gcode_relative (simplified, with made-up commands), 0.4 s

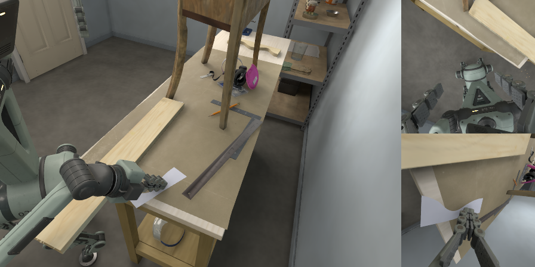R 514 -431 19, 67 27 -69, 65 26 72, 0. L 406 28 275, 0 0 -100, 0 -100 0, 116. Camera 421 -824 558, 34 67 -66, 92 -39 8

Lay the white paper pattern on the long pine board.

T1 G91 G1 X-11.9 Y-4.2 Z0.0 A-0.1 B-0.2 C2.7 S0.0
T2 G91 G1 X0.0 Y-0.1 Z0.0
